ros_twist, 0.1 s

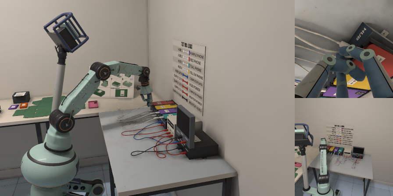R 564 254 73, 13 1 -99, 99 2 13, 13, tips 0 28 100, 1 -2 141, -12 -1 146. Base. Camera 125 -1567 710, 22 93 -30, 97 -24 -2

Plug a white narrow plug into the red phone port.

twist: {linear: {x: -0.020, y: -0.003, z: -0.002}, angular: {x: -0.01, y: 0.02, z: 0.00}}
gripper: {position: 0.015}
thumb: {thumb_x: 0.000, thumb_y: 0.001, thumb_z: 0.014}
index: {index_x: 0.029, index_y: 0.020, index_z: 0.019}
middle: {middle_x: 0.015, middle_y: -0.006, middle_z: -0.008}
cmd_vel: {linear: {x: 0.000, y: 0.000}, angular: {z: 0.00}}
